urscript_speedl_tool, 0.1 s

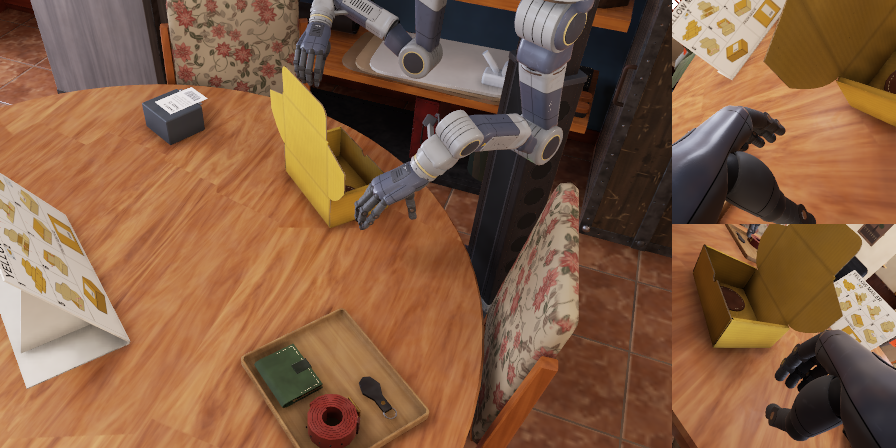R -31 901 1524, -6 97 -25, -23 -25 -94, 26, tips 15 26 124, 21 67 125, 4 67 125, -13 68 122, -27 70 110. L 123 908 1006, -2 100 0, 99 2 11, 92, tips 15 7 125, 21 -100 125, 4 -100 126, -13 -100 122, -28 -98 105. Base. Camera 1038, 1 68 73, 100 -2 0

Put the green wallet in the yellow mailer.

speedl(in_tool([0.000, 0.000, 0.000, 0.00, 0.00, 0.00]), a=5) # right
rq_move(185) # right
set_thumb([0.000, 0.000, 0.000]) # right
set_index([0.000, 0.000, 0.000]) # right
set_middle([0.000, 0.000, 0.000]) # right
set_ring([0.000, 0.000, 0.000]) # right
set_little([0.000, 0.000, 0.000]) # right
speedl(in_tool([-0.250, -0.124, 0.027, 0.00, -0.02, -0.44]), a=5) # left
rq_move(9) # left
set_thumb([0.000, 0.000, 0.000]) # left
set_index([0.000, 0.000, 0.000]) # left
set_middle([0.000, 0.000, 0.000]) # left
set_ring([0.000, 0.000, 0.000]) # left
set_little([0.000, 0.000, 0.000]) # left
set_base([0.000, 0.000, 0.00])
